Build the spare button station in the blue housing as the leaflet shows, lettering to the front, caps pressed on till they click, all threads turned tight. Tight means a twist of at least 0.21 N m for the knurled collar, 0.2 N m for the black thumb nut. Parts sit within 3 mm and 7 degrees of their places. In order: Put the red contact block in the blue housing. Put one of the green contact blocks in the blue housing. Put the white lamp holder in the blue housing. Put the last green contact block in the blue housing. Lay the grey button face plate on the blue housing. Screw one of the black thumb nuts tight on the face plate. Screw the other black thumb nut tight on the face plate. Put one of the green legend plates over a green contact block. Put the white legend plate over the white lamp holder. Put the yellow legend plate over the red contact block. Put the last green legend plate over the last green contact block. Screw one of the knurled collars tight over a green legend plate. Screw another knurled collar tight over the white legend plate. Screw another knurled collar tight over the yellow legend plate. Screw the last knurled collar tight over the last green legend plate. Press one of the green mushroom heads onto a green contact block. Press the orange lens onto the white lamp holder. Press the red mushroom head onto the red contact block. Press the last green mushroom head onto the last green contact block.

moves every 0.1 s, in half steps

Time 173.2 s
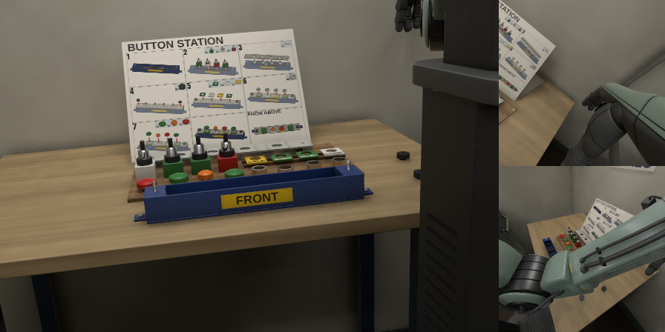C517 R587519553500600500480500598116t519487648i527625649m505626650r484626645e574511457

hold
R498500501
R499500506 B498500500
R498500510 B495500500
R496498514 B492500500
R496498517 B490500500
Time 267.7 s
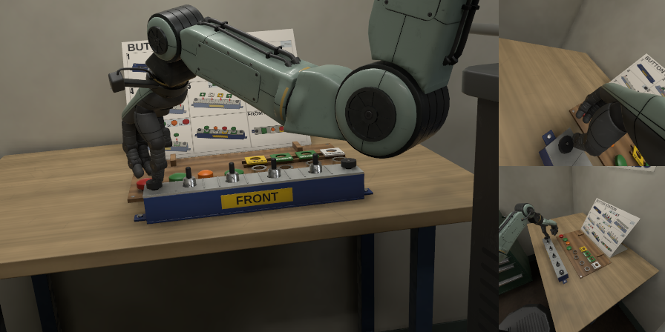C517 R451567472500600500444500583031t517533648i531582650m508583650r487548580e536531394

R510502487t502490502
R510504484t503490502
R509504482t504489502
R506504479
R505506478t505488502
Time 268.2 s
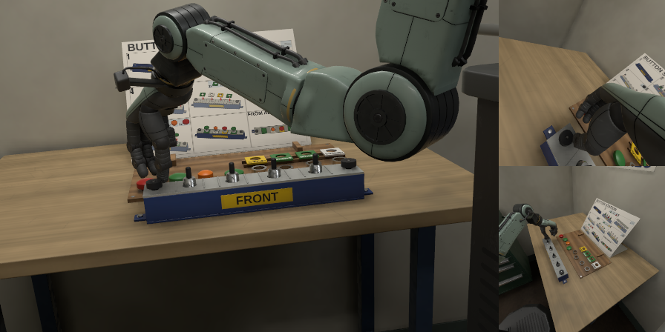C517 R453567471500600500444500583031t516533648i531582650m508583650r487548580e538531392

R502506477t506487502
R499500498500500500500t507486502
Rt508486502
Rt508488502
hold
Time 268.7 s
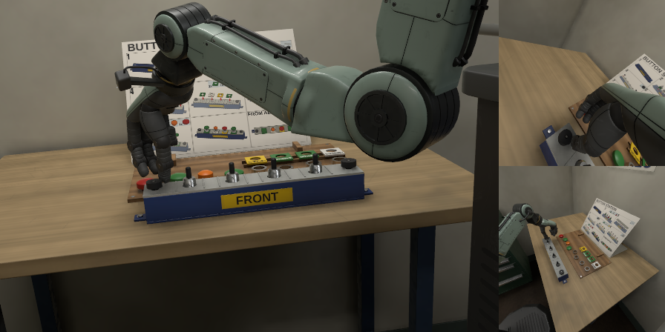C517 R453566471500600501443499582037t517527649i531582650m508583650r487548580e538531392

Rt508492501
Rt508493501
R501504492
R504504499t508494501
R509504498t508494501
R512502483t506495501
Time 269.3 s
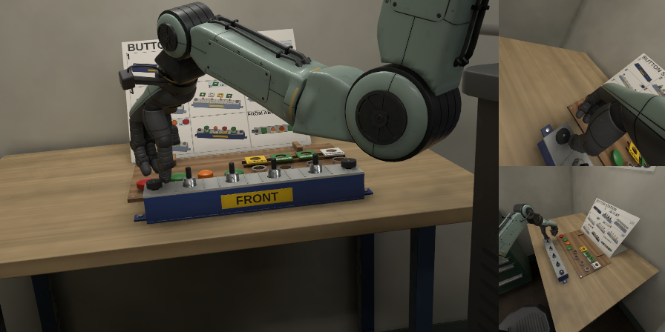C517 R454566471500600501443500582038t522526649i531582650m508583650r487548580e538531392

R511502466t504496501
R503502459t503499500
R492504462500496500500t500499499i500503500m500502500
R483504470500482500500t495503499
R481504480500466500500t494504499i500502500
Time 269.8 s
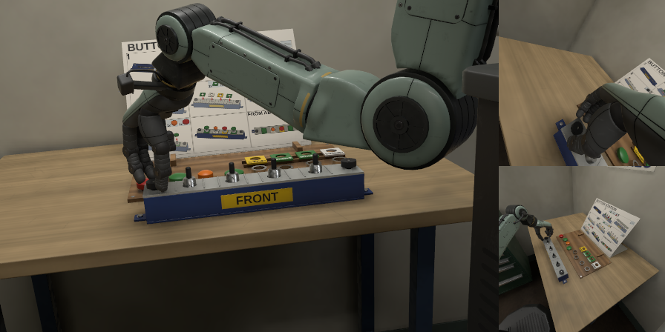C517 R453567462500600501436499577042t522524649i531585650m508584650r487548580e542532388

R488502489500454500500
R499500496500446500500
R500500497498442501500
R500500497498442501500
R500500500500442500500
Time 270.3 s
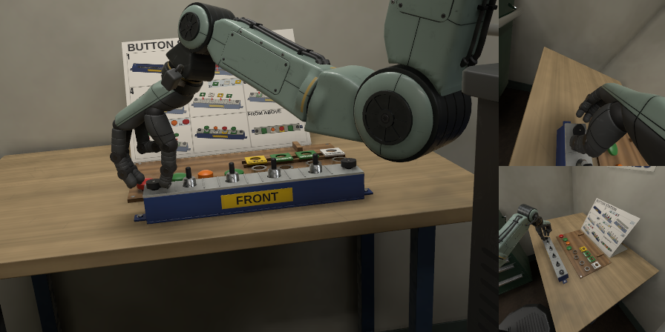C517 R452567462500600501406500534039t520527649i531585650m508585650r487548580e541532393

R500502500500450500500
R502500499498472501500
hold
R500500497500500500500
hold
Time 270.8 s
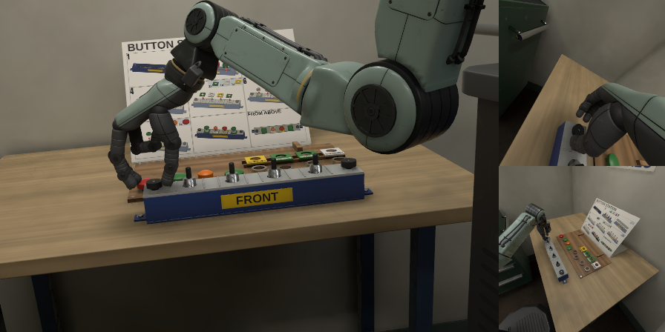C517 R452567462499600500401499516039t520527649i531585650m508585650r487548580e539530397

hold
R500502497
hold
hold
R506504498t500501500i500499500m500499500
R510506500499502498500t500504500i500496500m500496500
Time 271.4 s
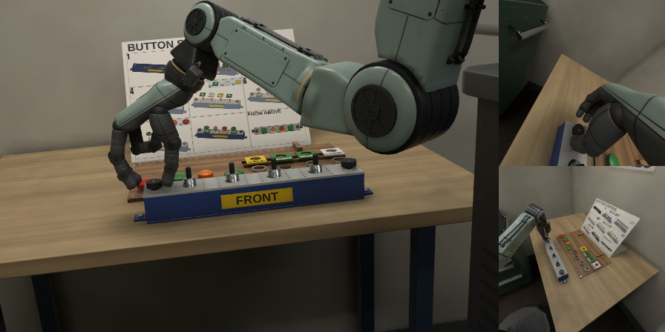C517 R452567462499600500401499516039t520527649i531585650m508585650r487548580e539531397

R508504501t500505500i500494500m500495500
R504502499t500505500i500494500m500495500
Rt500504500i500494500m500495500
Rt500504500i500494500m500495500
Rt500504500i500494500m500495500
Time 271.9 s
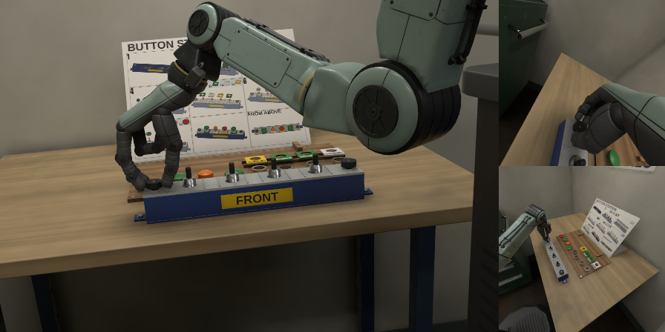C517 R453567462500600500401500517024t520534649i531575650m508576650r487548580e539531396

Rt499500500i500494500m500495500
Rt500499500i500499500m500495500
Rt500507499i499496499m500498499
Rt502519495i498492497m499494497r500500497
Rt502527491i498487495m499490494r500500496
Rt502520494i499489496m499492496
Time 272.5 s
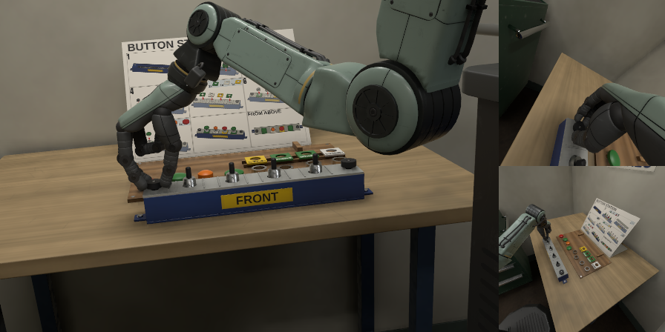C517 R453567462500600500401500517018t519536649i531573650m508573650r487548577e539531396

R499500498500502500500r500500497
R499500498500520500500r500500497
R500500497502540499500r500500497
R500500497502550499500t503522493i497489496m500491496r500501497
R500500500501550502500m500490496r500501497
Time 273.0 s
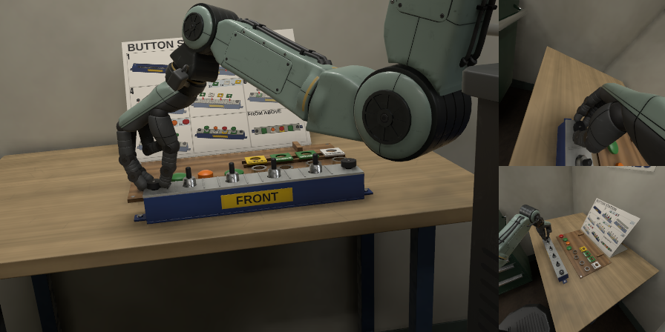C517 R453567462501600499409501541017t517536648i531571650m508574650r487549572e541532392

R500500500501550502500t506523492m500489495r500501497
R500500500502550499500t507524492i498489496m499487495r500501497
R502500499502550499500t508527491i498488496m499486494
R503500500500550500500r500501498
R503500500500550500500r500502499
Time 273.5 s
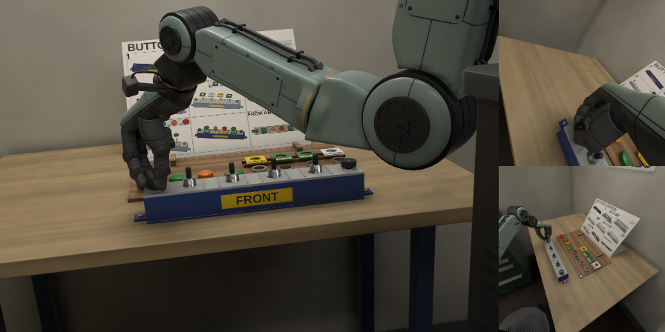C517 R453567462500600500438500578016t517537648i531569649m509575650r487551568e542532388

R503500500502546499500i497490496m498485493
R504500499502530499500
Rt511526491
hold
hold
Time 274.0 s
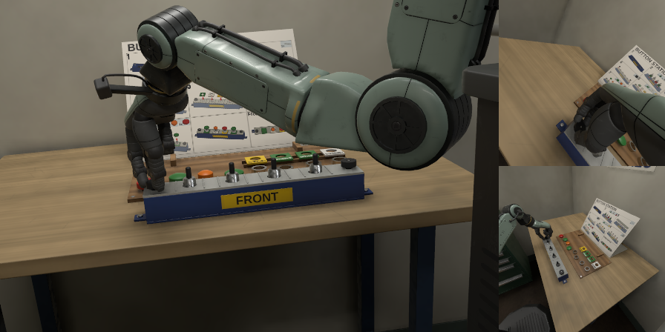C517 R453568462500600500456500590015t515538648i531569649m507574649r487552567e540532388

R503500500499522498500
R503500500499544498500
R503500500500550500500t512526491i497489496
R504500499500550500500
R504500499499552498500
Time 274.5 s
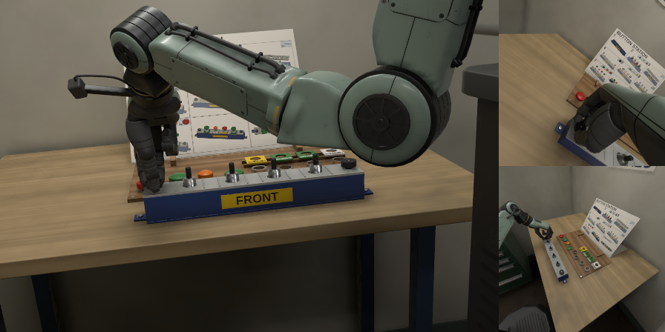C517 R453567462499600500489500599015t516538648i531569649m507574649r487552567e535531389

R506500501500550497500
R506500498500530497500t514526491
R506500498499512498500
hold
hold
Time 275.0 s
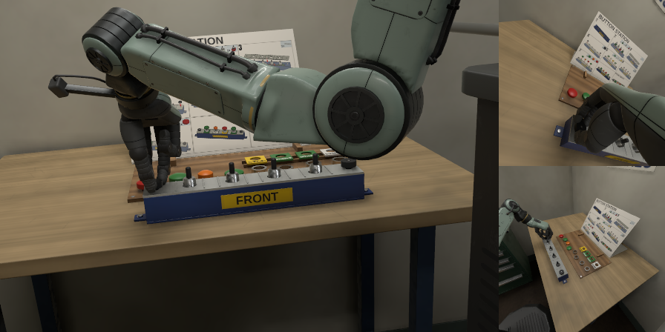C517 R452567462499600500512500599015t515538648i531568649m507574649r487552567e529529391

R507500499499522498500t516526490m500484493
R507500499499544498500
R506500498499552498500
R506500498499552498500
R507500496499554498500
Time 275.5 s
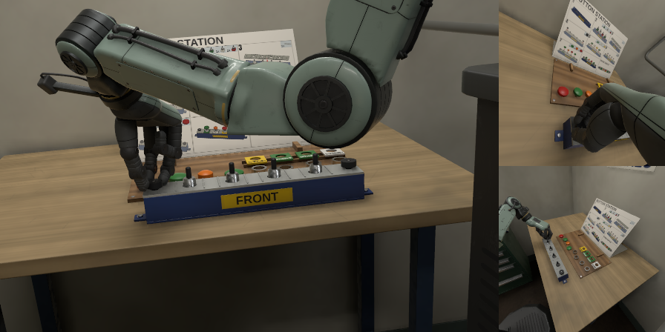C517 R452567463499600501544500590011t526541647i530566649m508575650r487552567e520526394

R511500494499550498500t503523492i498491497m499481492
R511500488497530497500t492514495m500485494
R510502487t495512496
Rt493504499i499498498m500492496r500498503
Rt491489503i500508501m499502499r500497508
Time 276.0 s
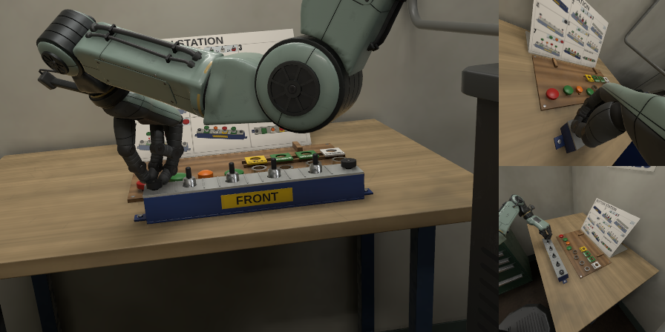C517 R452567464499600501564500577000t532552644i530566649m509573650r487552568e514523397

Rt489479505i501512501m499508500r500499508
Rt488476505i501513501m500509500r500498508
Rt486473505i501509501r500499505
Rt488484501
Rt497498500i500502500
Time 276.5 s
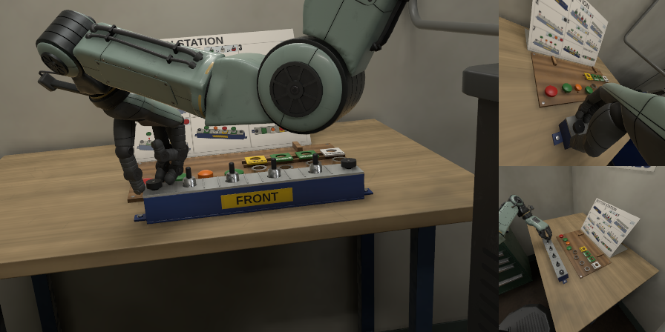C517 R453567462500600500564500577039t518525649i531581650m508583650r487548579e515523396

Rt501504500m500499500
Rt503506500
hold
hold
hold
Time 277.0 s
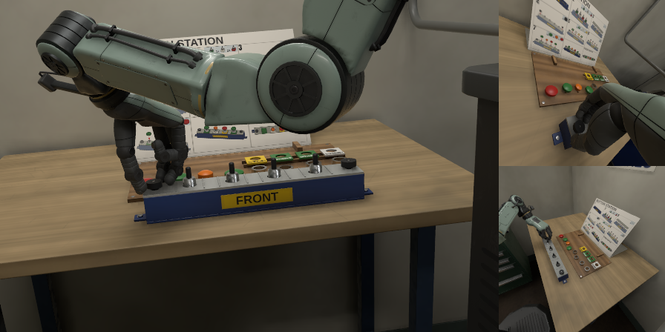C517 R453567462500600500564500577034t519530649i531582650m508582650r487549579e514523397

hold
hold
R502500499
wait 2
R502478499
R502454499
R500448497500502500500
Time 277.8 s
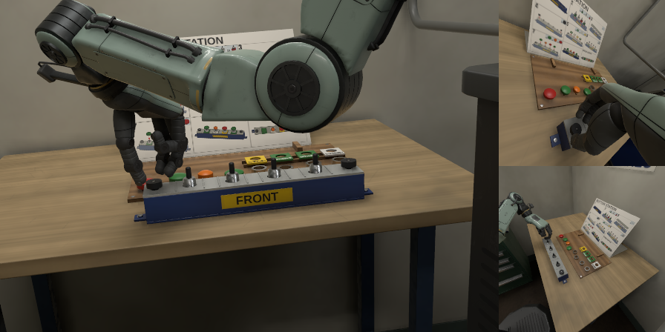C517 R453562462500600500563500577034t519530649i531582650m508582650r487549579e514522397

R500454497
R500472497
hold
hold
hold
Rt500496501i499506502m499496497
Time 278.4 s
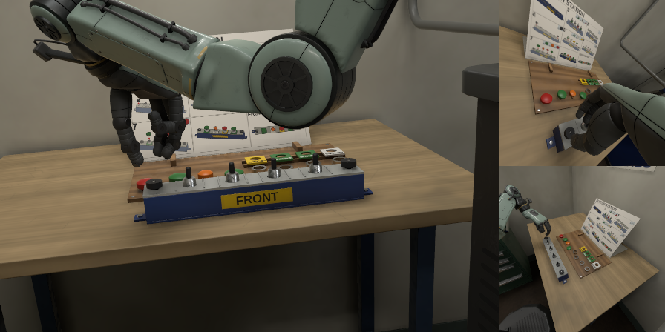C517 R453556462500600500564500577034t519530649i531582650m508582650r487549579e512522398

Rt500483502i496521503m498481484
Rt501470501i494532501m499471461
Rt501466498i494533497m500479456
Rt501474496i493521495m501492462
Rm501498482
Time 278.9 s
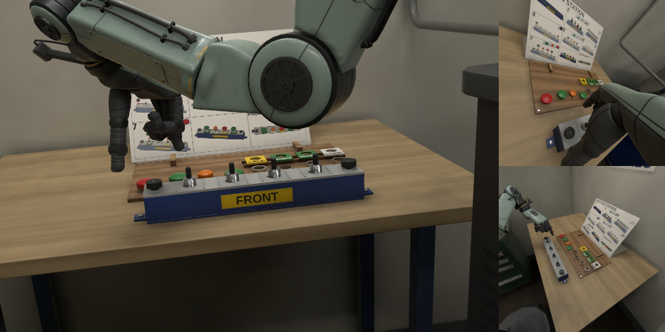C517 R453556462500600500564500577079t520490648i522623649m507553595r487549579e512522398

Rm501498493
Rm500500496
Rm500501497
hold
hold
R517502514500492500500t499507502i499491502
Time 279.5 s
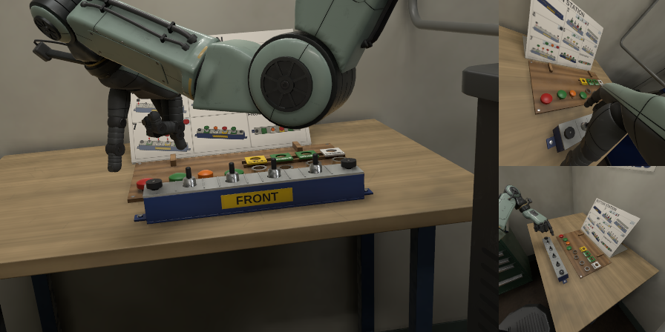C517 R453556462500600500564500577083t520487647i520625648m508552590r487549579e512522398

R535504533500484500500t499511502i499488502
R555510551501478502500t500513501i500487501
R568516564501474502500t500511500i500489500
R574520568500472500500t500509499i500490500
R573522570500470500500t500509500i500490496
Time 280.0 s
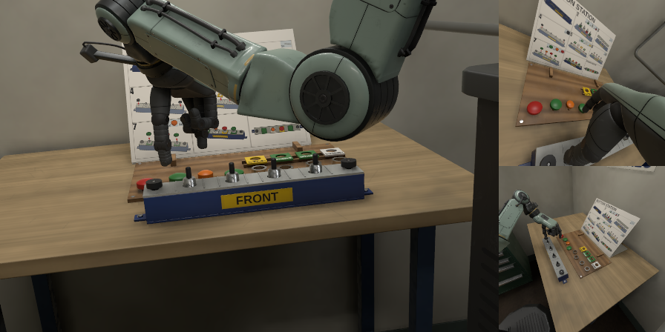C517 R468559477500600499546501589056t519504649i519606650m508552590r487549579e525527399

R573522570503470500500t500508498i500490490
R574520568503470500500t500509492i500495492
R575520570503472500500t501510486i501496492
R574520571503472500500t500503494i501497494
R573522570503470500500t500501495
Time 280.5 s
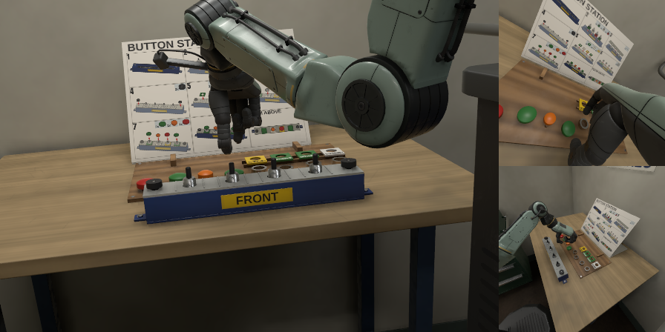C517 R488565498500600499520501598036t520518638i520593637m508552590r487549579e538530400

R573522570503470500500t499501496
R574522568501472502500t501502496
R574520568501472502500
R563520562503474500500
R552518551503480500500
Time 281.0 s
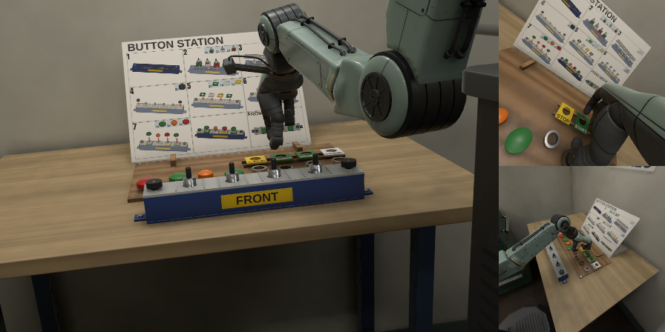C517 R506571517500600499492501600035t521519634i521593635m508552590r487549579e545529407

R534512532503488500500
R517506514503494500500
hold
hold
R500502497500500500500
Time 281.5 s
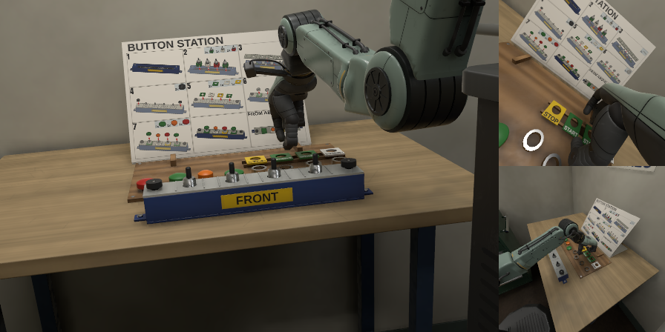C517 R511573522500600500486500599035t521519634i521593635m508552590r487549579e546528409

hold
R500502500
R494516505
R486532509500498500500
R488538507
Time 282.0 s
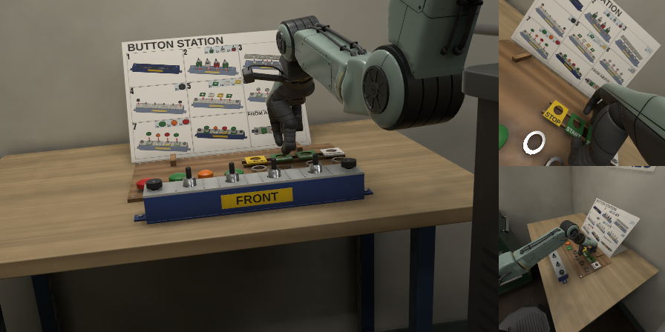C517 R510576523500600499485501599035t521519634i521593635m508552590r487549579e546528411

R494536502
R499522498
R500506497
hold
Rt500501497i501499497
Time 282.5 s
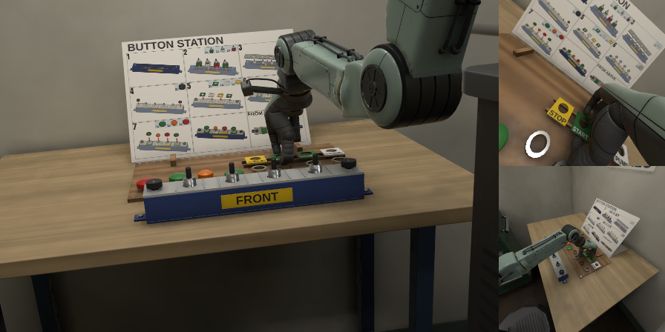C517 R509581524500600500485500599034t521520634i521593635m508552590r487549579e545528411

Rt501505494i501495495
hold
Rt501504497i501496498
Ri500497499
Rt500502500i501495500
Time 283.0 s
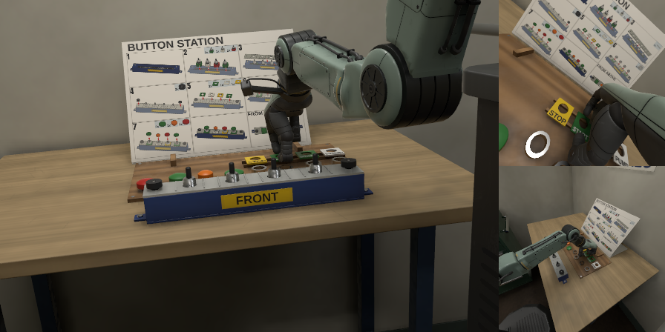C517 R509581524500600500485500599025t522525628i522586630m508552590r487549579e545528411

Ri501495500
Rt500501500i500499500
Rt500503499i500498499m500500498r500500499
Rt500506499i500496498m500499496r500500496
Rt501506498i501494497
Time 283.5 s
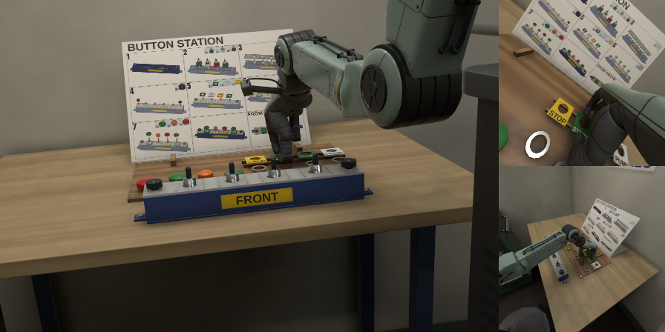C517 R509581524500600500485500599024t522526629i522586631m508552587r487549577e545528411

Ri501494498m500500496r500500496
Rt500507498i501493498m500500496r500500497
Rm500500496r500500497
Rm500500496r500501497
R500498497
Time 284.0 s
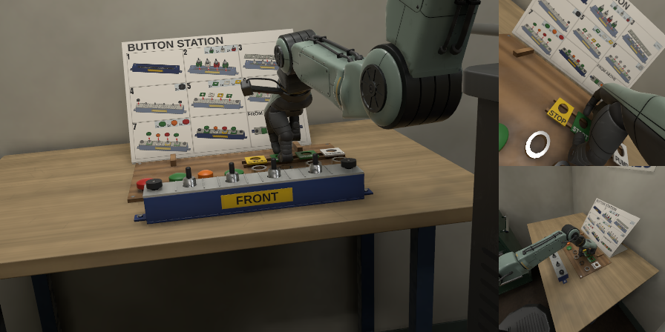C517 R509581524500600500485500599024t522526629i522586631m508552581r487549572e545528411

R496488493m501500496r500501497
R490476482
R474470459m500501497r500501497
R459470438
R448472424
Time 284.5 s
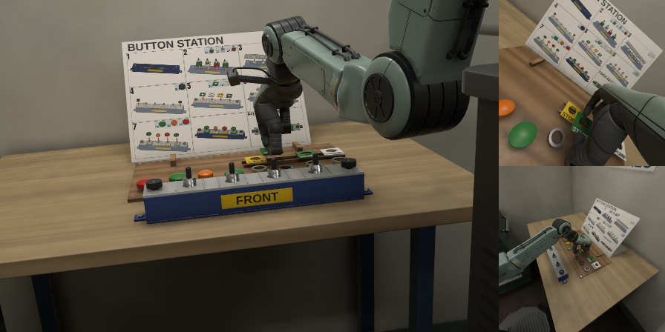C517 R502574514500600500485500599025t522526629i522586631m508553577r487551568e545529405

R446476418m500501499r500501499
R446478418
R444478419
R443478418
R444478416
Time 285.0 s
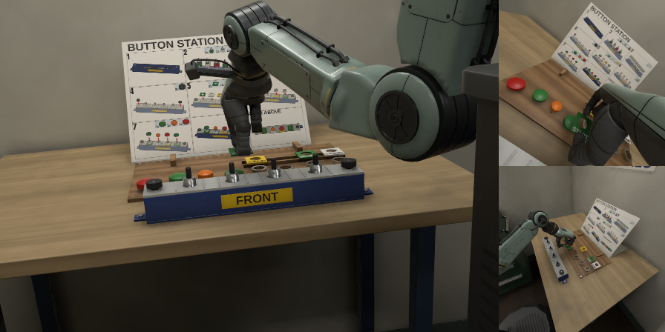C517 R487567492500600500485500599025t522526629i522586631m508554576r487552567e545532393

R444478416
R443480418
R443482418
R446484418
R450494427498502501500
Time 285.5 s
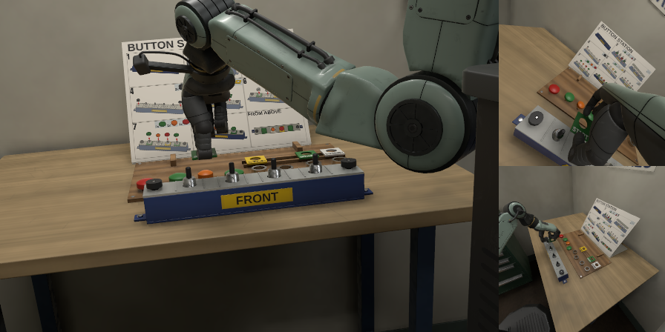C517 R473562469500600501485499599025t522526629i522586631m508554576r487552567e545533386

R459504440
R475510463
R490512485
hold
hold
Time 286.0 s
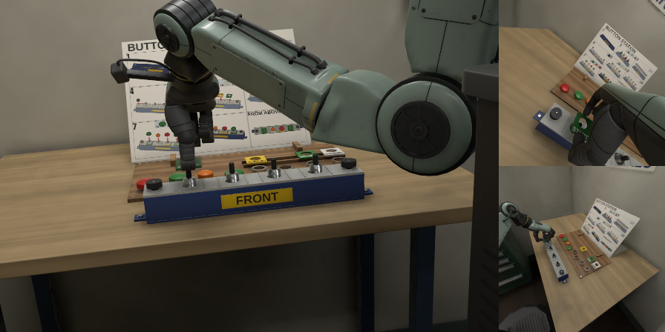C517 R468563463500600500486500599025t522526629i522586631m508554576r487552567e545533385

hold
R500506497
R500512497
R500514497
R500512497
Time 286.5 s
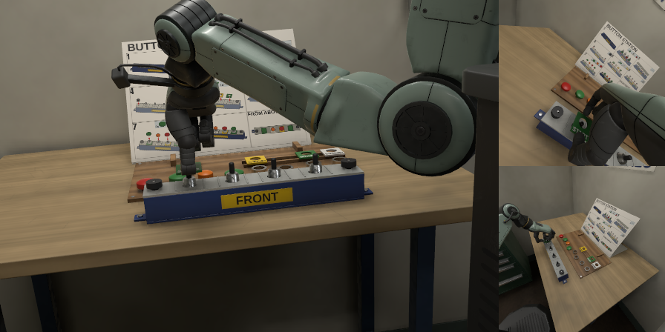C517 R468566463500600500486500599025t522526629i522586631m508554576r487552567e545533384

R500512497
R500512497
R500510497
R500508497
hold
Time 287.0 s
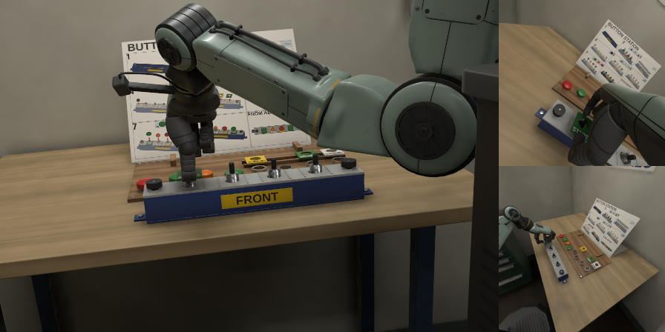C517 R468568463500600500486500599025t522526629i522586631m508554576r487552567e546533384

hold
hold
R500502497502498499500
R500506497
R500508497
R500508497
